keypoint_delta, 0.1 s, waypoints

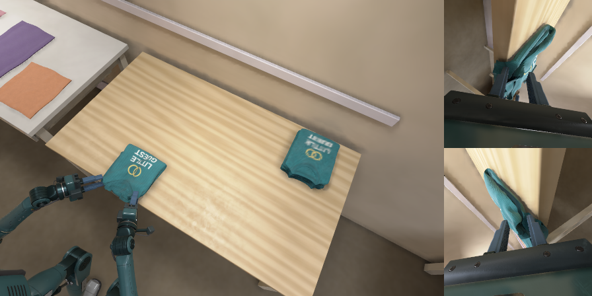R -322 1012 294, -5 38 92, -20 90 -38, 34. L -483 1015 365, 82 36 44, 20 -91 37, 34. Base. Camera 1844, 3 89 46, 100 -3 0

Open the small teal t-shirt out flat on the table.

R502501509501498501499506497 L506497506498505499500496502 B500500500
